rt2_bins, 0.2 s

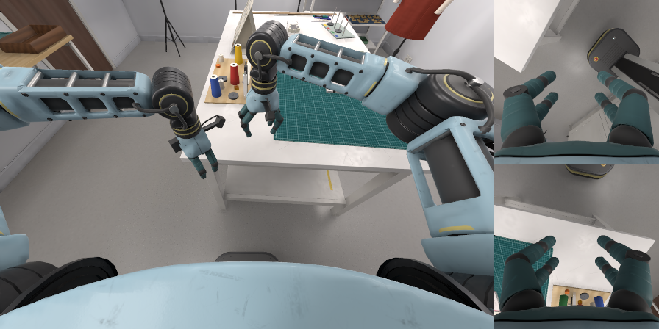R 494 -38 194, 0 0 -100, -17 99 0, 58, tips 19 -37 131, 19 37 131, -19 38 130, -19 -37 130. L 385 131 163, 0 0 -100, -81 -59 0, 58, tips 19 37 131, 19 -37 131, -19 -38 131, -19 38 131. Base. Head 0 57. Camera 124 1 562, 54 0 -84, 0 -100 0

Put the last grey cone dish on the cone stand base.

0 128 128 128 128 128 128 122 128 128 128 128 128 128 128 128 128 128 128 128 128 128 128 128 128 128 122 128 128 128 128 128 128 128 128 128 128 128 128 133 169 121 128 128
